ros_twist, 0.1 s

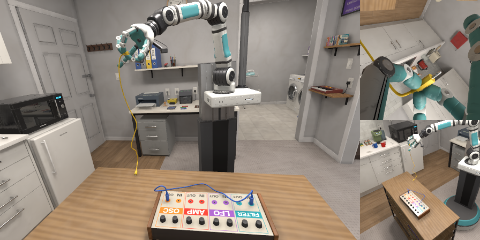R 501 -529 542, 53 -64 -55, 25 -51 82, 7, tips 0 -11 132, 89 -29 145, 6 10 132, -7 9 132, -89 -29 145. Base. Camera 1172 -397 505, -94 7 -33, 10 99 -7

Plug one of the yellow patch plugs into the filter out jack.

twist: {linear: {x: 0.000, y: 0.000, z: 0.000}, angular: {x: 0.00, y: 0.00, z: 0.00}}
gripper: {position: 0.000}
thumb: {thumb_x: 0.000, thumb_y: 0.000, thumb_z: 0.000}
index: {index_x: 0.000, index_y: 0.000, index_z: 0.000}
middle: {middle_x: 0.000, middle_y: 0.000, middle_z: 0.000}
ring: {ring_x: 0.000, ring_y: 0.000, ring_z: 0.000}
little: {little_x: 0.000, little_y: 0.000, little_z: 0.000}
cmd_vel: {linear: {x: 0.000, y: 0.000}, angular: {z: 0.00}}
